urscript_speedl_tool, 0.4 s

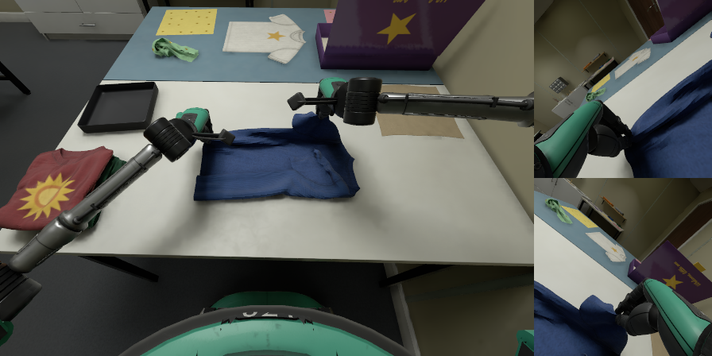R 139 398 453, 1 96 28, 1 -28 96, 0, tips 14 40 125, 21 50 126, 4 49 126, -13 47 122, -28 49 109. L -162 465 432, 1 96 28, 0 28 -96, 0, tips 15 -38 125, 22 -51 126, 2 -48 125, -12 -47 122, -28 -49 109. Base. Head 0 51. Camera 1297, 0 84 54, 100 0 0

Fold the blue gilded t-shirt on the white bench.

speedl(in_tool([-0.001, -0.016, -0.003, -0.04, 0.00, 0.00]), a=5) # right
rq_move(255) # right
set_thumb([0.000, 0.000, 0.000]) # right
set_index([0.000, 0.000, 0.000]) # right
set_middle([0.000, 0.000, 0.000]) # right
set_ring([0.000, 0.000, 0.000]) # right
set_little([0.000, 0.000, 0.000]) # right
speedl(in_tool([0.000, 0.005, -0.003, 0.04, 0.00, 0.00]), a=5) # left
rq_move(255) # left
set_thumb([0.000, 0.000, 0.000]) # left
set_index([0.000, 0.000, 0.000]) # left
set_middle([0.000, 0.000, 0.000]) # left
set_ring([0.000, 0.000, 0.000]) # left
set_little([0.000, 0.000, 0.000]) # left
set_base([0.000, 0.000, 0.000])
set_head([0.00, 0.00])
